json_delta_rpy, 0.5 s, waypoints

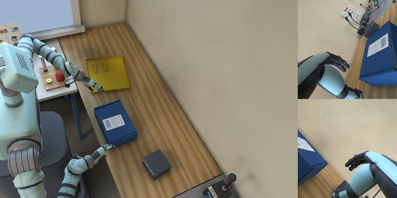R 374 -142 130, 65 22 -73, 68 26 68, 58, tips 12 4 104, 18 75 105, 3 75 105. L 383 234 174, 44 -9 -89, -68 62 -40, 57, tips 13 -5 105, 18 -74 105, 3 -74 105. Base. Camera 258 -706 1376, 27 54 -80, 95 -30 12

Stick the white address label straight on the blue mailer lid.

{"right": {"position": {"x": -0.1, "y": 0.2, "z": -0.5}, "rotation": {"roll": 0.0, "pitch": -0.1, "yaw": -0.2}, "grip": 0.74, "thumb": {"thumb_x": 0.1, "thumb_y": -0.9, "thumb_z": 0.0}, "index": {"index_x": 0.0, "index_y": 0.6, "index_z": 0.0}, "middle": {"middle_x": 0.0, "middle_y": 0.6, "middle_z": 0.0}}, "left": {"position": {"x": -1.3, "y": 19.4, "z": 5.9}, "rotation": {"roll": -2.5, "pitch": -0.1, "yaw": 4.0}, "grip": 0.75, "thumb": {"thumb_x": 0.1, "thumb_y": 2.0, "thumb_z": 0.0}, "index": {"index_x": 0.0, "index_y": -1.8, "index_z": 0.0}, "middle": {"middle_x": 0.0, "middle_y": -1.8, "middle_z": 0.0}}, "base": {"forward": 0.0, "left": 0.1, "turn_left": 0.0}}
